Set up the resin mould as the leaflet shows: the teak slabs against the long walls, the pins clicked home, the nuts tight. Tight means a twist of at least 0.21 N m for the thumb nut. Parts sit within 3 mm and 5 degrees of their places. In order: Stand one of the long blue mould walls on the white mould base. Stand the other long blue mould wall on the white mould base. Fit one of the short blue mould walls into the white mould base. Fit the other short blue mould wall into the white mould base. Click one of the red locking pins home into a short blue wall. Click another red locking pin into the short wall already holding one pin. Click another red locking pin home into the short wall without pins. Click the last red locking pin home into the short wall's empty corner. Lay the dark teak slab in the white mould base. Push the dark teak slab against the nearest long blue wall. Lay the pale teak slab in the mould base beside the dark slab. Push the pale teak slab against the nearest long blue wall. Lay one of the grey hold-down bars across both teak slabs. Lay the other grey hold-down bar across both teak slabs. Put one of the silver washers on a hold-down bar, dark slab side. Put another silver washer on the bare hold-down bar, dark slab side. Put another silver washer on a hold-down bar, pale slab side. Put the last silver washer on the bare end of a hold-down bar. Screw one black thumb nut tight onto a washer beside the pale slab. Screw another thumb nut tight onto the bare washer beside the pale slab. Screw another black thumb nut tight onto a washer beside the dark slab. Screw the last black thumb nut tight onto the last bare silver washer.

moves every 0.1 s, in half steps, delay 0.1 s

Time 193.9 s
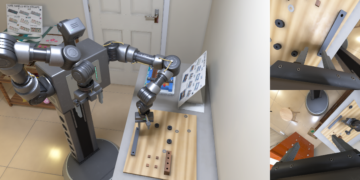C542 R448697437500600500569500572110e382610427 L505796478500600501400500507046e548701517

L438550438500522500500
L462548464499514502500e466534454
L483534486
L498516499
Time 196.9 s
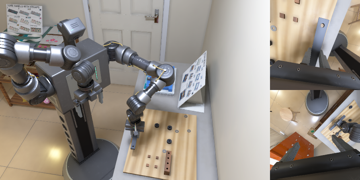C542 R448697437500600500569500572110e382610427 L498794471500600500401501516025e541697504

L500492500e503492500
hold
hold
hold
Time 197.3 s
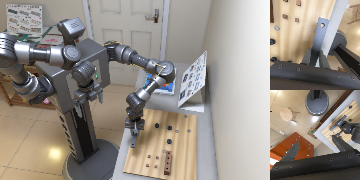C542 R448697437500600500569500572110e382610426 L498792471500600500401500516025e541696504

L514500512500496500500
L530500526500492500500
L559500551500484500500
L583498572500478500500
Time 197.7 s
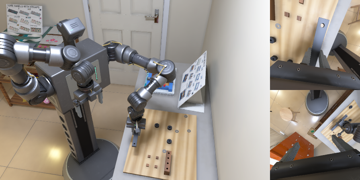C542 R448697437500600500569500572110e382610426 L502792475500600500401500512025e545696512

L597498590500472500500
L600500598500470500500e552492638
L598500601500468500500e539490641
L589498602500468500500e526492640
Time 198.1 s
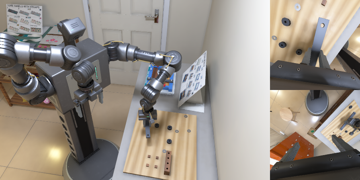C542 R448697438500600500569500572110e382610426 L522792494500600500400500491025e556694540

L584498605501468498500e517494642
L578500608501468498500e505500643
L572500609501470498500e495496639
L569498613500470500500
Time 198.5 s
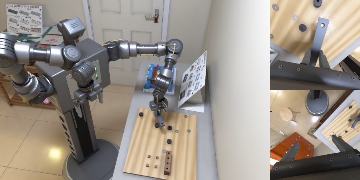C542 R448697437500600500569500572110e382610426 L539792516500600500405500468025e557694570

L561498612500468500500
L553500615501468498500
L547498616501470498500
L543498618501470498500
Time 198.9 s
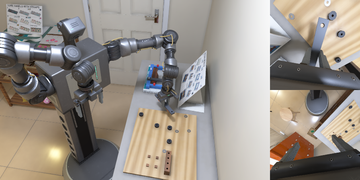C542 R448697438500600500569500572110e383609426 L552792540500600500415500448025e550695597

L538500621500468500500
L531500623500468500500
L524498625500468500500
L520498626501468498500e425520586
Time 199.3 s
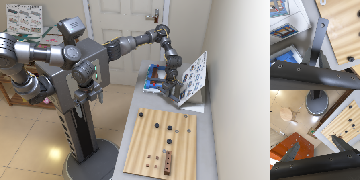C542 R448697438500600500569500572110e383609426 L559792566500600500429500430025e536698619

L513500628501468498500
L506500630500470500500
L500500633502470501500e428504562
L496500635503468500500e433484553
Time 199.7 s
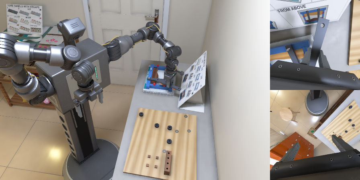C542 R448697437500600500569500572110e382610426 L562792593500600499446499416025e520701634

L491498635501468498500
L485500638501470498500
L479506636501470498500
L475510629500472500500e448500529
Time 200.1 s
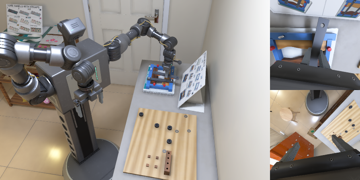C542 R448697437500600500569500572110e382610426 L559792622500600500467500406025e506698643

L477508608500476500500e456504520
L483502578501482498500
L490500542
L495498514
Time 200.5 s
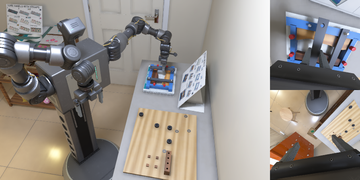C542 R448697438500600500569500572110e382610426 L555794642501600500482500402025e499698646

hold
hold
hold
L500504506
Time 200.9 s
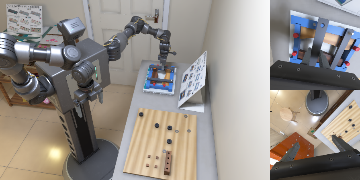C542 R448697437500600500569500572110e382610426 L554794643501600501482501402025e499698646

L501510514499500502500
L503516521
L506518524502500501500
L504514517
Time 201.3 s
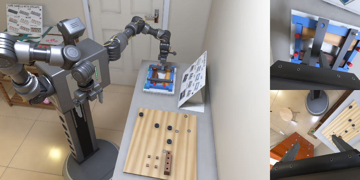C542 R448697437500600500569500572110e382610426 L555796646500600500482500402025e502698645

L501510508
L499510502500500500500
L500510500
L501506498
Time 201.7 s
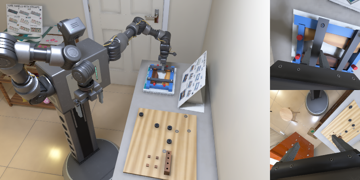C542 R448697438500600500569500572110e382610426 L555799648500600500482500402025e503699645

L500504500
hold
hold
hold
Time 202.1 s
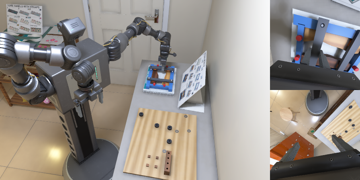C542 R448697438500600500569500572110e382610426 L555800648500600500482500402025e503699645

hold
L500506497
L500514497
L500520500
L500518500
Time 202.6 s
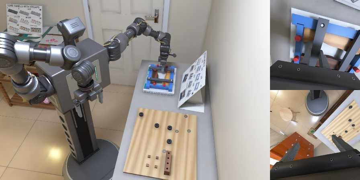C542 R448697437500600500569500572110e382610426 L555803648500600500482500402025e504700644

L499516502
L500510500
L500506500
hold
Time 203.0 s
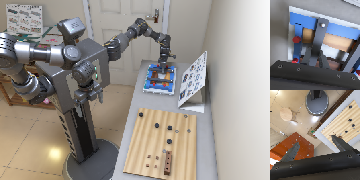C542 R448697438500600500569500572110e382610426 L555806648500600500482500402025e505701644

hold
hold
L498500499500500500510
hold
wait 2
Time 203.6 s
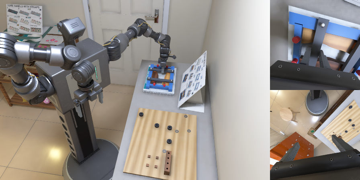C542 R448697437500600500569500572110e382610426 L555806648500600500482500402036e505701644

L500492500
L500482500e490502505
L500464497
L501448487
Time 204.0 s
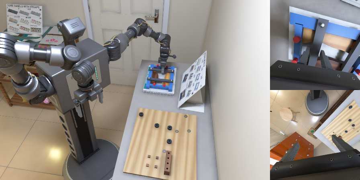C542 R448697437500600500569500572110e382610426 L555803648500600500482500402035e503701645

L501446466500500500509
L503462433
L507480400
L510494376e533506484
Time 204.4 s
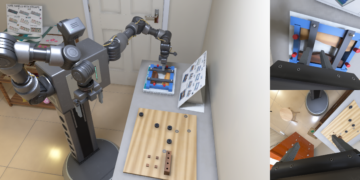C542 R448697438500600500569500572110e382610426 L556794638500600501482501402045e503698645

L512498365e551512475
L510500360e557510468
L509500362e568508459
L509498362
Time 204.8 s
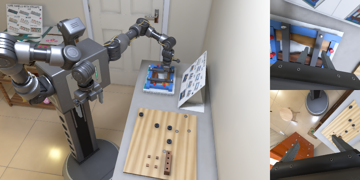C542 R448697437500600500569500572110e382610426 L559794606500600501482501402044e514700638

L510500360
L511500363
L510500360
L509498362
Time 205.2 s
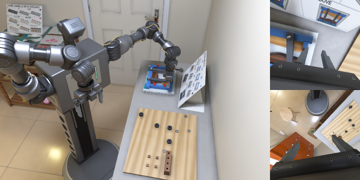C542 R448697437500600500569500572110e382610426 L561794581500600501482501402044e532699623

L508498361
L509498359
L509500362e566496385
L509500365e556494379
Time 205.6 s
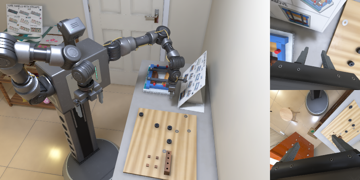C542 R448697437500600500569500572110e382610427 L563794549500600501482501402044e548698600

L512498362e547498374
L509500362e538500368
L509502362e527502369
L509506362498502499500e518506367
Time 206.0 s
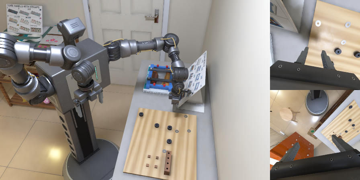C542 R448697437500600500569500572110e382610426 L565794523500600501482501402044e557698573

L509520375
L507540395
L505552427
L503552460
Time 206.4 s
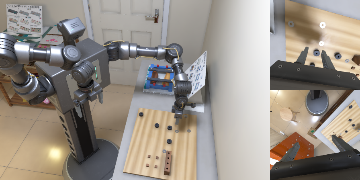C542 R448697437500600500569500572110e382610426 L567800498500600501481500402044e557703549

L503538487
L503520497
hold
hold
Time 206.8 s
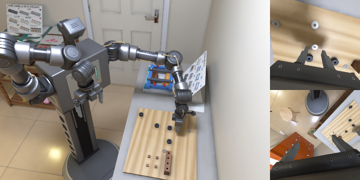C542 R448697438500600500569500572110e382610426 L568806495500600500481500402044e557707547

hold
L502512501500512500494
L500524503500522500500
L499532502500518500500
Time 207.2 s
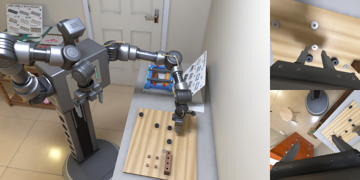C542 R448697437500600500569500572110e382610426 L568809495500600500474500403038e556708546

L499532502
L500526500
L500516500
hold
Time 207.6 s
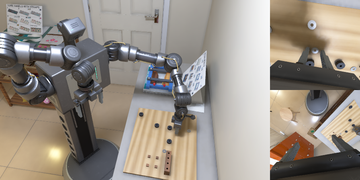C542 R448697437500600500569500572110e382610426 L568814495500600500471500404038e556711545

hold
L500500500500500500474
hold
hold
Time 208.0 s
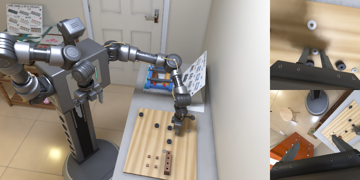C542 R448697437500600500569500572110e382610426 L568814495500600500471500404036e556711545

hold
hold
hold
L500496500
L500486500
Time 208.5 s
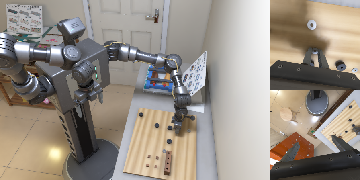C542 R448697437500600500569500572110e382610426 L568814495500600500471500404022e556711545

L500470500
L499446502
L497426500
L500422500e506448511
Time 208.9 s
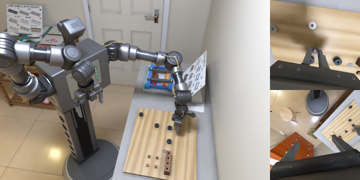C542 R448697437500600500569500572110e382610426 L568804495500600500471500404022e557705548

L500430500
L500452500
L500476500
hold
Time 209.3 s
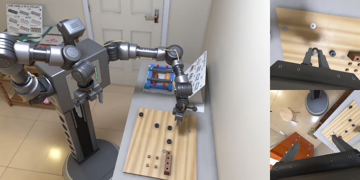C542 R448697437500600500569500572110e382610426 L568793495500600500471500404022e557698549

L500498500
hold
hold
L498500517
L498500538
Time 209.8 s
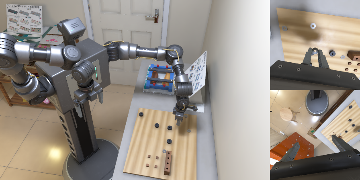C542 R448697437500600500569500572110e382610426 L568793495500600500471500404022e558698550

L499500574
L497500604
L490500627
L485500636
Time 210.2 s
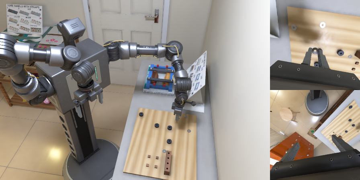C542 R448697437500600500569500572110e382610426 L567793512500600500471500404022e557698570

L481500637500500500500
L476500633e463494630
L472500632
L465500631
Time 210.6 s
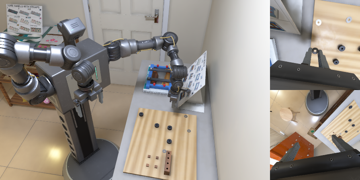C542 R448697437500600500569500572110e382610426 L563793541501600500471500404022e550697597

L461500630
L456500629
L452500625
L447500624
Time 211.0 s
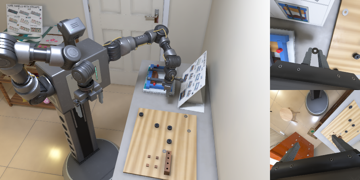C542 R448697438500600500569500572110e382610426 L554793568500600500471500404022e533699623

L443500620501500498500e389510600
L437500618e383500591
L430502617
L426502618
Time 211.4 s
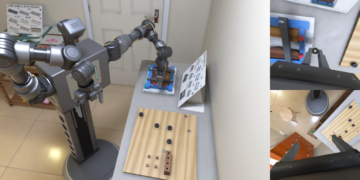C542 R448697437500600500569500572110e382610426 L541793593501600500471500404022e508699642

L425504610
L425508604e371488544
L436508582e392496533
L454504558e423498518
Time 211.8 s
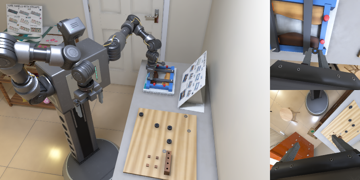C542 R448697438500600500569500572110e383610426 L524795617501600500471500404022e483697651

L475500531
hold
L500500500
hold
